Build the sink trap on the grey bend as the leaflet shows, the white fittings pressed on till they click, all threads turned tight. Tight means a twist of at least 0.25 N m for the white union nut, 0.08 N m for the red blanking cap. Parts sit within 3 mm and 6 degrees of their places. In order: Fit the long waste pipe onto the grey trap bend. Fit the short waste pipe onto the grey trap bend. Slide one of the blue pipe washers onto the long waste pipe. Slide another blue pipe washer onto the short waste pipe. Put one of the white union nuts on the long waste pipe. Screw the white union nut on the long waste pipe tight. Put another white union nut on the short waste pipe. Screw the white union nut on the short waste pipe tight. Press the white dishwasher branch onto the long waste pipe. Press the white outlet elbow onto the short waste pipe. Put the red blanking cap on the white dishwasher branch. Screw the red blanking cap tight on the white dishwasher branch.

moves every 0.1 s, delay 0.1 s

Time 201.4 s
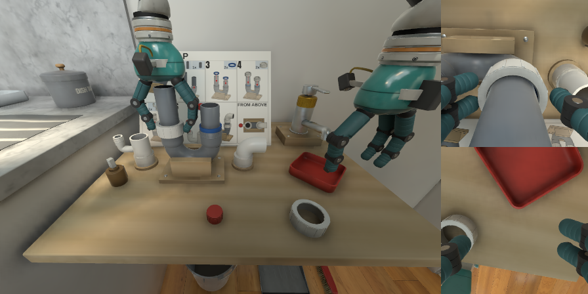C530 R560537306500600500597500525077t500452645i512547647m488547646e620478262 L473530331500600499400500503063t500540645i512461646m488461646e414468286 E501531

hold
Lt500497500i500503500m500503500
Lt500488500i500512500m500512500
Lt500488500
Lt500499500i500501500m500501500
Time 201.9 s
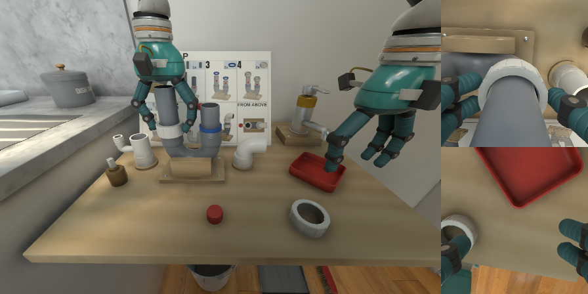C530 R560537306500600500597500525077t500452645i512547647m488547646e620478262 L473530331500600500400500503052t500535646i512466647m488466647e414468286 E501531

Lt500495498i500504499m500503499
L500500500t500487497i500509498m500508498
L500500500500501500500t500482496i500513498m500513498
L500499500500512500500t500484496i500513498m500512498
L500499500500527500500t500482495i500515497m500515497
L500500500500542500500
